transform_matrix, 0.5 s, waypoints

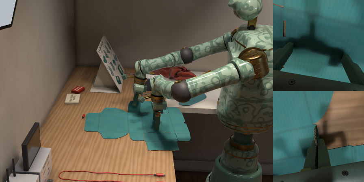R 582 -67 58, 17 3 -98, 21 -98 0, 2. L 447 65 24, -1 1 -100, 21 -98 -2, 101. Base. Camera 315 1762 874, 13 -92 -37, -99 -16 4
right matrix: 0.962 0.212 0.170 0.582 0.210 -0.977 0.033 -0.067 0.174 0.004 -0.985 0.058; gripper: 0.002
left matrix: 0.978 0.208 -0.007 0.447 0.208 -0.978 0.014 0.065 -0.004 -0.015 -1.000 0.024; gripper: 0.101
base: 0.000 0.000 0.000

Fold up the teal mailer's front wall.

right matrix: 0.977 0.133 0.165 0.602 0.132 -0.991 0.016 -0.115 0.166 0.007 -0.986 0.058; gripper: 0.000
left matrix: 0.991 0.131 -0.004 0.479 0.131 -0.991 0.014 0.027 -0.002 -0.014 -1.000 0.023
base: -0.026 -0.002 0.077
